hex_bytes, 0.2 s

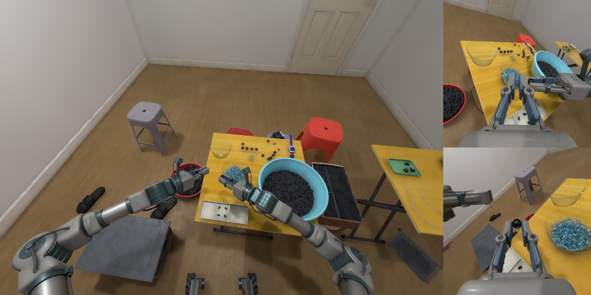R 11 685 352, -70 36 61, 71 35 61, 17. L -73 634 368, 70 35 62, 71 -36 -60, 5. Base. Head 0 52. Camera 868, 0 79 62, 100 0 0

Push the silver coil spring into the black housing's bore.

800800800800800800FFF7FC82E834800800800FFF800800800800800
